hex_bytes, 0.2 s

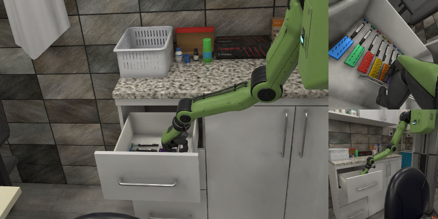R -20 891 1174, 30 94 14, -91 24 34, 4, tips 18 32 106, 18 58 108, 6 44 66, -10 42 59. Camera 943, -4 51 86, 100 8 0

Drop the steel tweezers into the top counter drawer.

800800800800800800F738008008007FA81780F800800800800800800
